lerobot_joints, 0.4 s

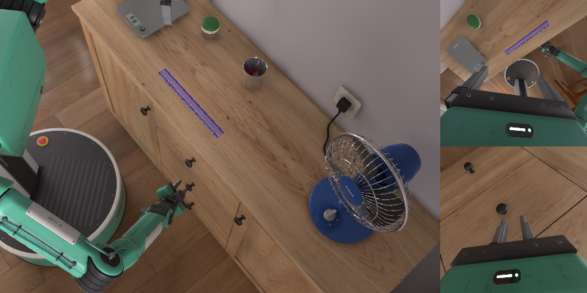R joints 64 25 -123 78 -124 -7 -130, 552 -16 151, 24 74 -63, -61 61 50, 29. L joints 146 41 -118 97 131 -98 49, 506 231 838, 0 0 -100, 0 -100 0, 110. Torso joints 507. Camera 654 -589 1714, 2 44 -90, 99 9 6
{"right_j1.pos": 63.8, "right_j2.pos": 24.8, "right_j3.pos": -123.4, "right_j4.pos": 78.2, "right_j5.pos": -124.1, "right_j6.pos": -7.3, "right_j7.pos": -129.8, "right_grip.pos": 26, "left_j1.pos": 146.3, "left_j2.pos": 40.7, "left_j3.pos": -117.5, "left_j4.pos": 97.4, "left_j5.pos": 131.3, "left_j6.pos": -98.0, "left_j7.pos": 49.4, "left_grip.pos": 100, "t1.pos": 507.0}

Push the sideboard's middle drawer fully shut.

{"right_j1.pos": 60.1, "right_j2.pos": 37.4, "right_j3.pos": -116.3, "right_j4.pos": 91.5, "right_j5.pos": -126.5, "right_j6.pos": -1.8, "right_j7.pos": -136.5, "right_grip.pos": 73, "left_j1.pos": 146.2, "left_j2.pos": 40.6, "left_j3.pos": -117.6, "left_j4.pos": 97.4, "left_j5.pos": 131.3, "left_j6.pos": -98.0, "left_j7.pos": 49.3, "left_grip.pos": 100, "t1.pos": 507.0}
